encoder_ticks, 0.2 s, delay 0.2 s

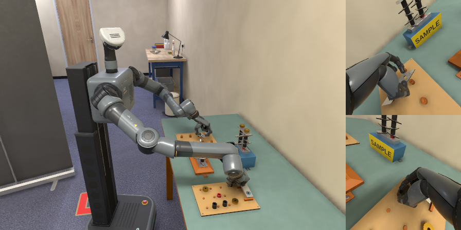R joints 48 40 -33 49 87 -64 -27, 683 -286 27, -24 24 -94, 85 52 -8, 5, tips 17 32 124, 25 64 125, 6 44 75, -13 40 67. L joints 36 50 -61 114 20 -73 79, 559 111 62, 0 -6 -100, -100 -10 1, 11, tips 17 -26 108, 25 -63 109, 6 -45 64, -14 -43 57. Torso joints 667. Base. Camera 478 -1142 754, -8 91 -40, 100 9 0
2597,2501,1670,2602,3040,1318,1744,5,17,32,124,25,64,125,6,44,75,-13,40,67,2461,2618,1356,3349,2277,1220,2950,11,17,-26,108,25,-63,109,6,-45,64,-14,-43,57,667,0,0,2048

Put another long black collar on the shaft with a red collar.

2601,2550,1654,2681,3057,1301,1802,0,18,40,121,24,55,122,6,44,72,-13,40,64,2461,2617,1356,3348,2277,1221,2949,0,19,-37,104,24,-53,105,6,-45,63,-14,-43,57,667,0,0,2048
